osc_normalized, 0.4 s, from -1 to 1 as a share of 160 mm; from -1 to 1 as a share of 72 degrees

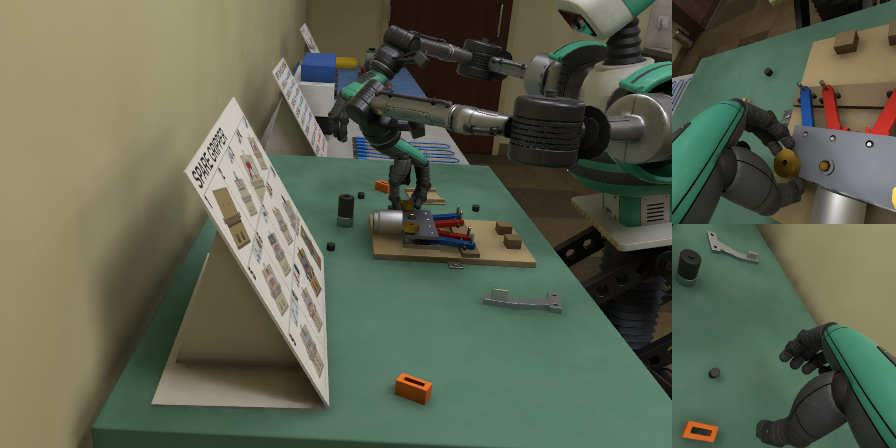R 555 -151 128, 0 -1 -100, 86 51 -1, 67, tips 15 6 125, 21 88 126, 4 88 126, -12 88 122, -28 90 109. L 468 87 54, 0 0 -100, 76 65 0, 32, tips 15 -23 124, 24 -70 125, 6 -70 125, -10 -41 66, -21 -40 58. Base. Camera 617 1288 446, -2 -94 -35, -100 0 5

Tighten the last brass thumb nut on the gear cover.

[0.000, 0.000, 0.000, 0.000, 0.000, 0.000, -0.38, 0.000, 0.000, 0.000, 0.000, 0.000, 0.000, 0.000, 0.000, 0.000, 0.000, 0.000, 0.000, 0.000, 0.000, 0.000, -0.013, -0.002, 0.014, 0.005, 0.001, 0.601, 0.34, 0.000, 0.000, 0.000, 0.000, 0.000, 0.000, 0.000, 0.000, 0.000, 0.000, 0.000, 0.000, -0.003, 0.006, 0.003, 0.000, 0.000, 0.000]
